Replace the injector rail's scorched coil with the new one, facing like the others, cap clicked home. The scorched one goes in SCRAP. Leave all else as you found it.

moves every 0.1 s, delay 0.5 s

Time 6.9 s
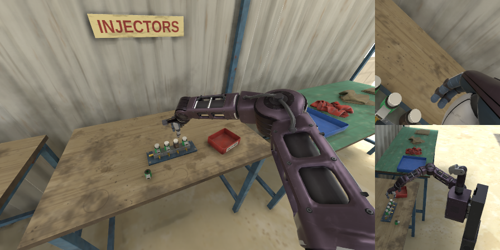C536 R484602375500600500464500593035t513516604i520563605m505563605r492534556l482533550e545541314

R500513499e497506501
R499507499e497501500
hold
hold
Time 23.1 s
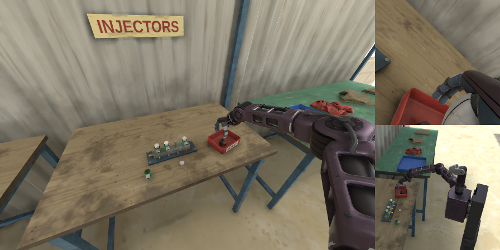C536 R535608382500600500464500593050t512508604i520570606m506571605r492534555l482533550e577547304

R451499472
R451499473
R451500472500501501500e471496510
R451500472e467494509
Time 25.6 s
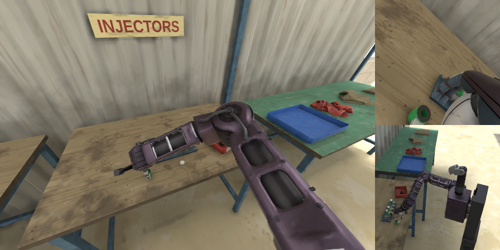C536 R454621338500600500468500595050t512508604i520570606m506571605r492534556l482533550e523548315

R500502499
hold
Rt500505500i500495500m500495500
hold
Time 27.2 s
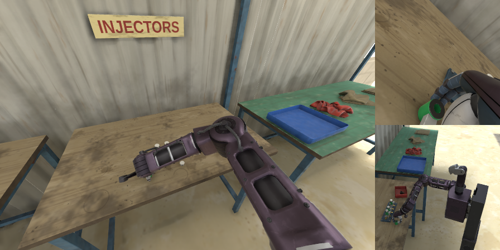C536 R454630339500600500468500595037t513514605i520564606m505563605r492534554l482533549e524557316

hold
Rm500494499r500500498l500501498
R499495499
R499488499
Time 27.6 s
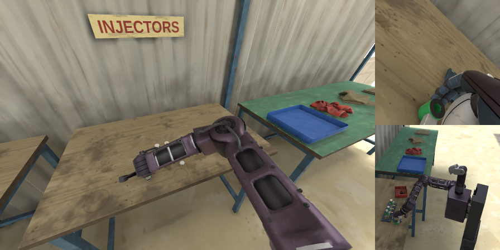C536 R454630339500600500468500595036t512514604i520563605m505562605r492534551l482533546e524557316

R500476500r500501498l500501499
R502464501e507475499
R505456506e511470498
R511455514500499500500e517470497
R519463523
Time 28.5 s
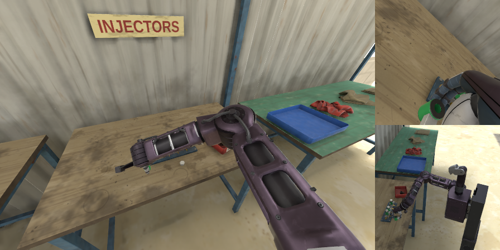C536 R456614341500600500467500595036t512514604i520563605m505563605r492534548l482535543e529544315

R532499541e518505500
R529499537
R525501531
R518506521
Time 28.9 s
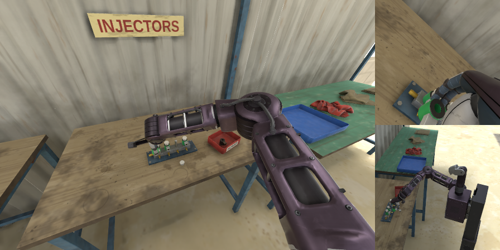C536 R466604355500600500466500594036t512514604i520563605m505563605r492535547l481535543e539542315

R509510511
R502509503
R499505500
hold
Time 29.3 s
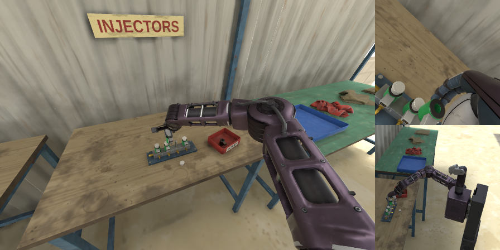C536 R479604371500600499466501594036t512514604i520563605m505563605r492535547l481535543e545546315

hold
hold
R499501498500499500500t500515498r500501500
R499502498500498500500
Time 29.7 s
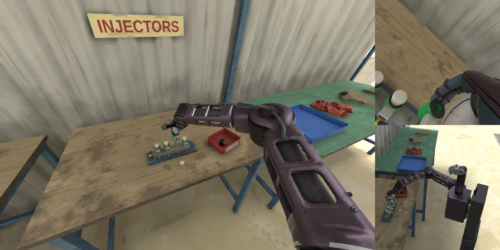C536 R483608375500600500466500594036t512514604i520563605m505563605r492535547l481535543e545548316

R499504498
R499505498
R499505499
R499506499
R500509499
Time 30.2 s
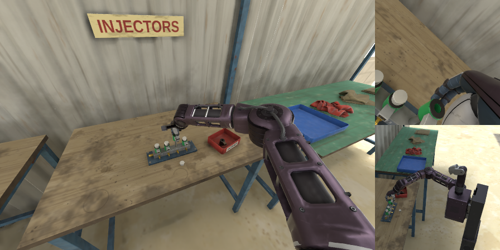C536 R483609375500600500465500594036t512514605i520563605m505563605r492536547l481535543e546549316

R500513498
R499515498
R499515498
R499513498e496505501
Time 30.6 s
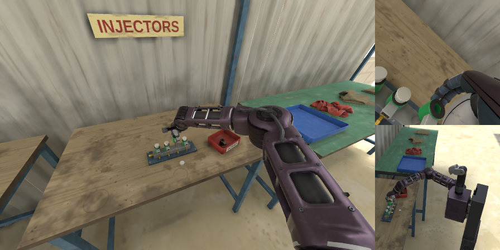C536 R483611375500600500464500593036t511514605i520563605m505563605r492536547l481535543e546550316

R499510498
R499507498
R499504498
R499502498t503514497
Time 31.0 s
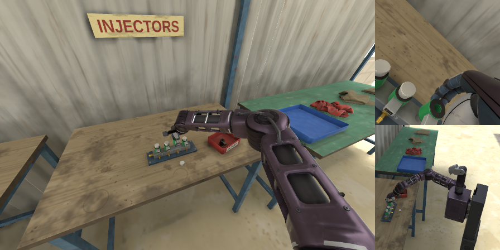C536 R483616375500600500464500593036t511514605i520563606m505563605r492536547l481535543e545554316

hold
hold
hold
Rt501507499i499495499m500496499
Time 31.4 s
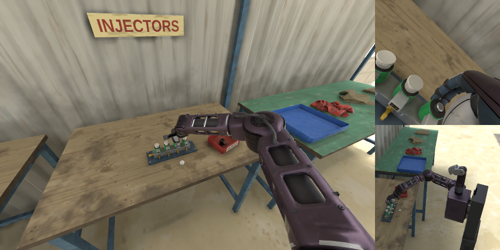C536 R483620375500600500464500593036t511514605i520563606m505563605r492536547l481535543e544554316

Rt499500500i500499500m500499500
Rt500498500i500502500m500502500
R499500499t500496500i500504500m500504500
Rt501495500i500505500m500505500r500500501l500500501
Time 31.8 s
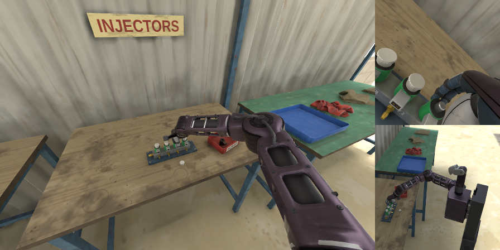C536 R483620375500600500464500593036t512514604i520563606m505563605r492536547l481535543e544555316

Rt501497500r500497503l501498504
Ri500502500r500499504l500499503
Rr500499503l501499505
R499494499r499501504
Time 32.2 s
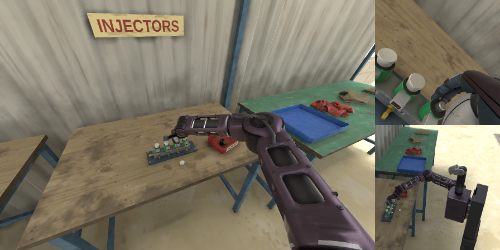C536 R483620375500600500464500593041t512512604i520566606m505566605r492536547l481535543e544555316

R499486499i500499500l501499503
R502477494t500506500i500496500m500495500r500499504l500500502
R505471485t500505500
R510476473t500505500i500495500m500495500l500500501
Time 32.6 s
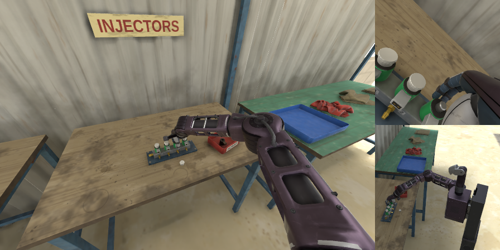C536 R483620375500600500464500593047t512509604i520569606m505569606r492535551l482534546e544555316

R515491460t500503500i500498500e530484492
R515511458t501508499i500496499m500496499r500500498l500500499e527495493
R512527465t500502500i500498500m500498500r500501500l501500500
R507532478t500499500i500499500m501500500r500500501l501500500
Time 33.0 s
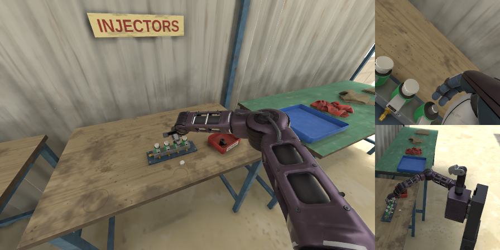C536 R484612373500600500464500593041t512513604i520567606m505566606r492534555l482533550e548550315

R502526490r500500501l500500501
R500516497m500501500
R499507499
hold
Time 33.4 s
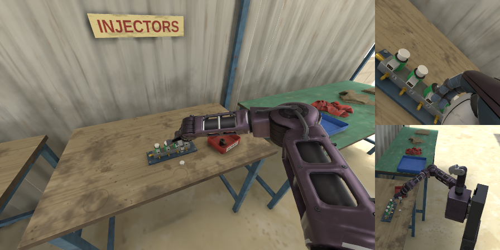C536 R490615358500600500464500593031t513519604i520563605m505562605r492534554l482533549e558548313

hold
hold
R499504500
R499510500
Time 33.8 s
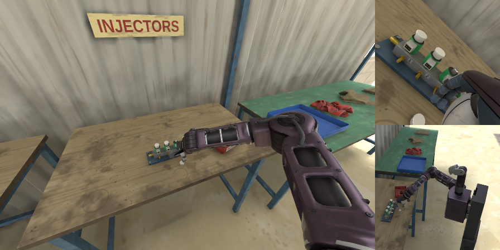C536 R491623356500600500464500593035t513516604i520563605m505563605r492534556l482533550e559553313

R499516499
R499518499
R499516499
R499512499e497505501
R499506499
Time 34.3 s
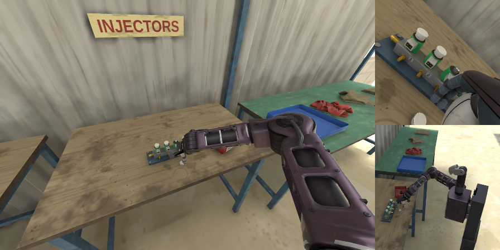C536 R491625356500600500464500593035t513515604i520563605m505563605r492534556l482533550e558554314

hold
R500500499
Rt500505500i500495500m500495500
hold
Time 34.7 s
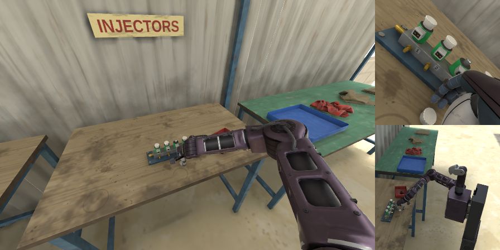C536 R491632356500600499464500593035t513515604i520563605m505563605r492534556l482533550e557559314

Ri500494500m500495500
Rt500504500i500494500m500495500
Rt500504500i500494500m500495500
Ri500494500m500495500
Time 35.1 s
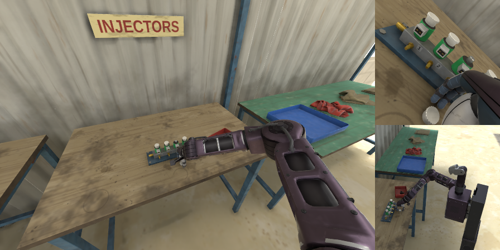C536 R491632356500600500464500593033t513516604i520562605m505562605r492534556l482533550e557559314

Rt500501500m500495500
Rt500499500i500499500m500495500
Rt500502499i500497499m500499499
Rt501509498i499495498m500499498r500500499l500500499
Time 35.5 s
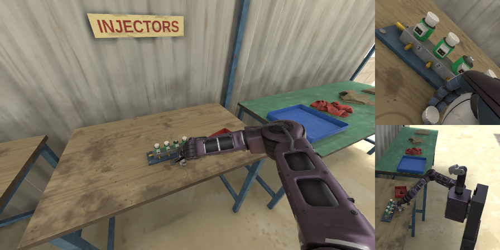C536 R491632356500600500464500593020t513522604i520554606m505555605r492534556l482533550e557559314

Rt501513497i499494498m500498498r500500497l501500498
Rm500497499
Rm500496499l501500498
Ri499494498r500500498l500500498
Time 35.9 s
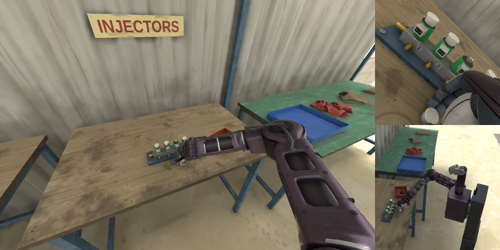C536 R491632356500600500464500593019t513520605i520552606m505551606r492534556l482533550e557559314

Rr500500498l500500498
Ri499493498r500500498l500500498
Rr500500498l500500498
Rt502511497r500500498
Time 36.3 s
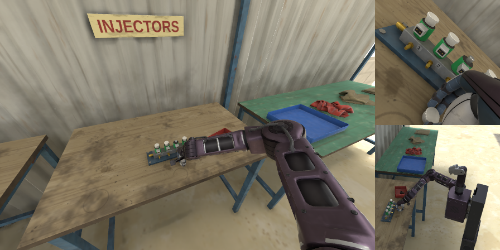C536 R491632356500600500464500593016t512523604i520552606m505552605r492534553l483533548e557559314

R499495499t502512497i498493498m500495498r500500498l500501498
R499488499r500501498
R499477500
R499466500l500501499
R497458505t501513497i499492497r499501499
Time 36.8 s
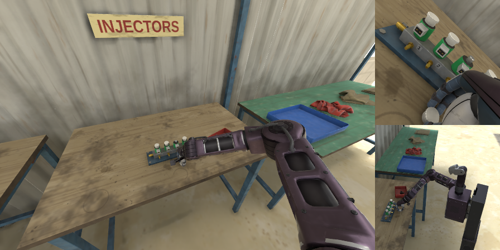C536 R491632356500600500464500593016t512523604i521551606m505552605r492534550l482533546e557559314

R493456514l500501499e493473499
R488463526e484477501
R483475536t502514496r500501499
R483488539i498492498
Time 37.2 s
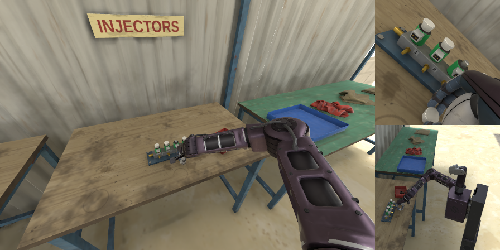C536 R491626356500600500464500593016t513523604i520552606m505551605r492534548l482534544e559554314

R485497535
R489504525
R494509512
R497509503
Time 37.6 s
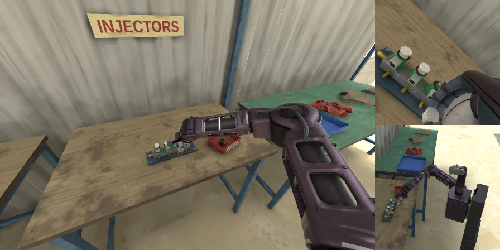C536 R487610364500600500464500593016t512523604i521551605m505551605r491535547l482535543e553545314

R499505500
hold
hold
R499500499
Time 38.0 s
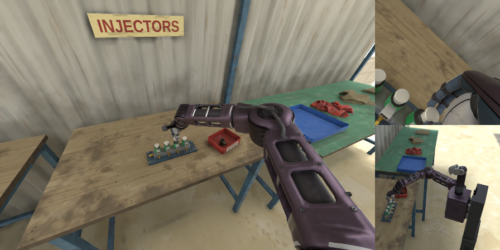C536 R482609377500600499464501593016t513523604i521552606m505552605r492536547l482535543e544550316

R500502499
R500503499
R500504499
R499504499
R499504499
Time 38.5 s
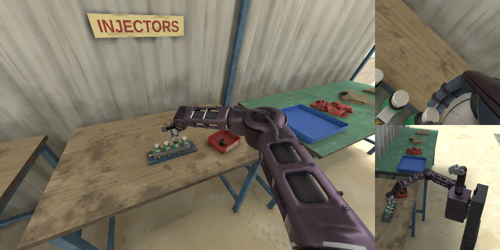C536 R482611377500600500464500593016t513523604i521552606m505552605r492536547l482535543e543551316

R499504499
R499504499
R499503499
R499502499
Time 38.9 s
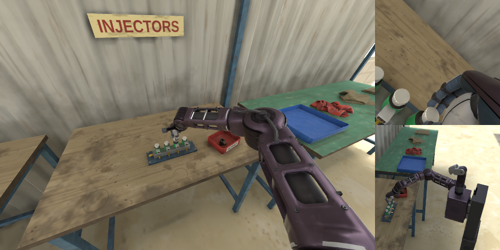C536 R482613378500600500464500593016t513523604i521552606m505552605r492536547l482535543e543552316

hold
hold
Rt502510498i498493498m500496499
Rt501503499i499498499m500499499
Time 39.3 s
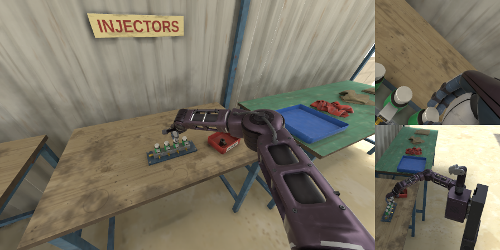C536 R482615378500600500464500593016t513523604i521552606m505552605r492536547l482535543e543553316

Rt500499500i500501500m500501500
Rt500497500i500503500m500503500
Rt500496500i500505500m500505500
Rt500492500i500512499m500511500r500500503l500498502
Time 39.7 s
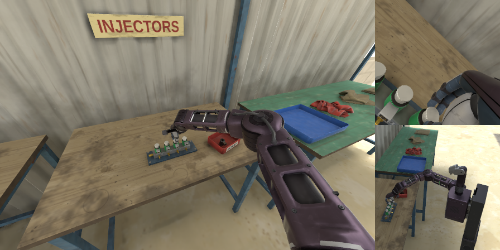C536 R482615378500600500464500593016t513523604i521552606m505552605r492536547l482535543e543553317

Rt500495500i500509499m500508500r500499503l500499502
Rt500498500i500505500r500498506l500498505
R500497499t500501500r500500504l501499503
R500491499r500500503
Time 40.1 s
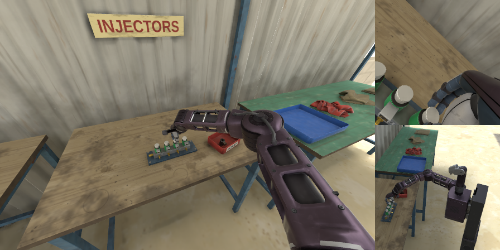C536 R482615378500600500464500593021t513520604i520554606m505554605r492536547l482535543e543553316

R499486501r500500502l501500501
R496488508i500499500l500500502
R494494515r500500502
R494501514
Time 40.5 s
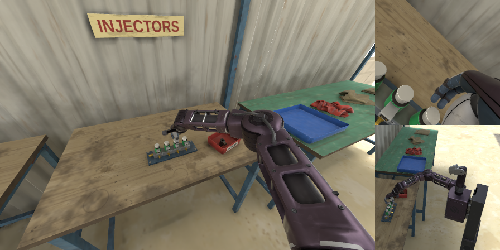C536 R482615378500600500464500593035t513515604i520563605m505562605r492534551l482533546e543553316

R496506509r500500501l500500501
R498507503e494503500
R499506500
R500507499
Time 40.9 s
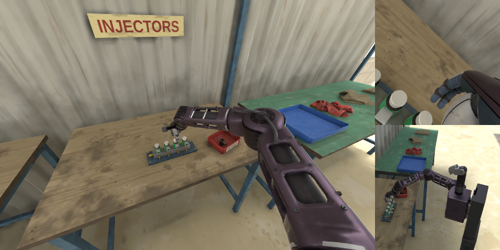C536 R482611380500600500464500593034t513516604i520563606m505562605r492534554l482533549e540553317

R500509499
R500512500
R500513500
R499514500
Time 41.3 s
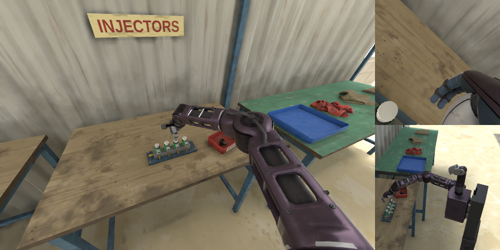C536 R480613384500600499464500593034t513516604i520562606m505562605r492534555l482533550e537554317

hold
Rt501499501
hold
Rt501499502
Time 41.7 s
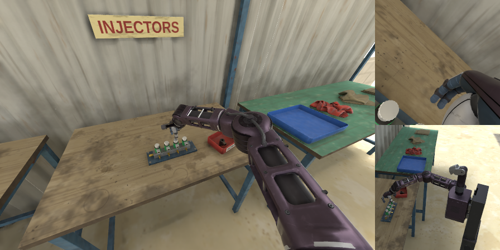C536 R480613384499600499464500593033t512517604i520562606m505562605r492534555l482533550e537555318

Rt502499502
R500515501
R500516501
R500518501
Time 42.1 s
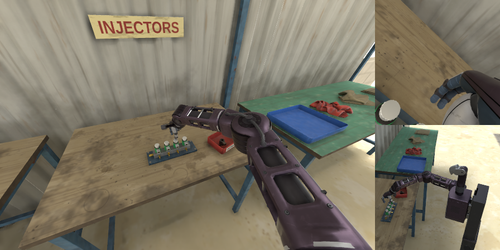C536 R480613384500600499464501593033t512517604i520562606m505562605r492534555l482533550e537555318

R500519501t502498501
Rt503497501
hold
hold
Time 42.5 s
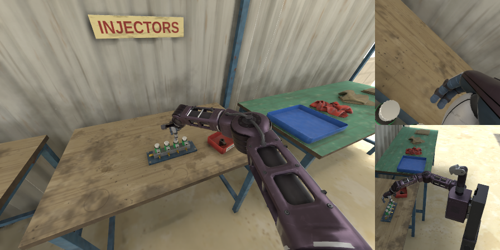C536 R480613384499600499464501593032t512517605i520562606m505562605r492534555l482533550e537555318

R500512501501500499500
R499505501t503491500i500505499m500505500
R499494502t503486500i500508500m500507500
R500482499t503485500
R502468492t500493500
R504463484t498501500e516472496
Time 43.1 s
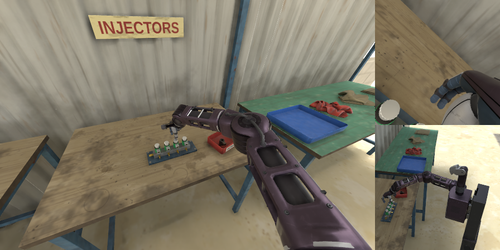C536 R480613384500600499464501593032t512518605i520562606m505562605r492534555l482533550e537555318

R507467477t498504500m500501500
R509476473
R507485477
R504490484
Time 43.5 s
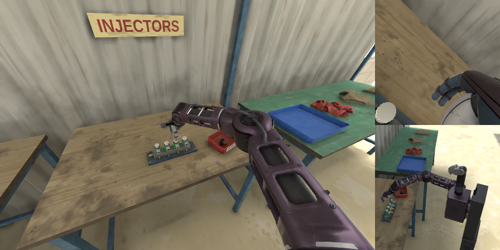C536 R481608383500600499464501593051t515505605i520569606m505569605r492534555l482533550e539551316

R501495492
R500498496
hold
hold
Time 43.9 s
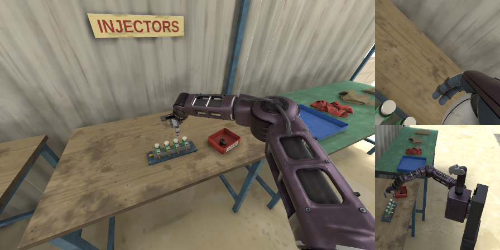C536 R484596374500600500464500593049t513508605i520570606m505570605r492534555l482533550e548541314

hold
hold
hold
R498500499
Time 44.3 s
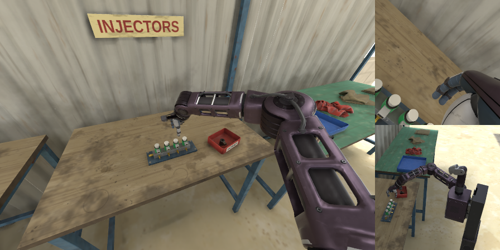C536 R485595372500600500464500593049t513508605i520570606m505570605r492534555l482533550e550540313

hold
hold
hold
hold
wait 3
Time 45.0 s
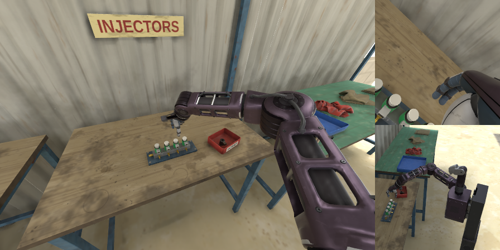C536 R485595372500600500464500593049t513508605i520570606m505570605r492534555l482533550e550540314

hold
hold
hold
hold
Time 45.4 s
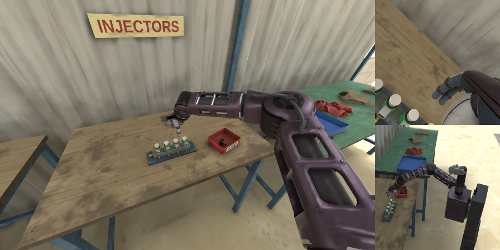C536 R485595372500600500464500593049t513508605i520570606m505570605r492534555l482533550e550540314

hold
hold
hold
hold
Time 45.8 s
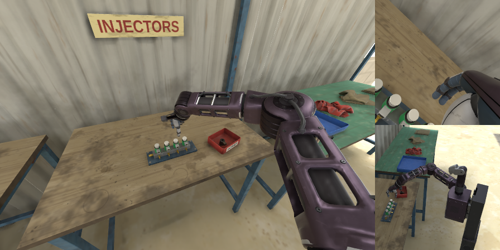C536 R485595372500600500464500593049t513508605i520570606m505570605r492534555l482533550e550540314

done
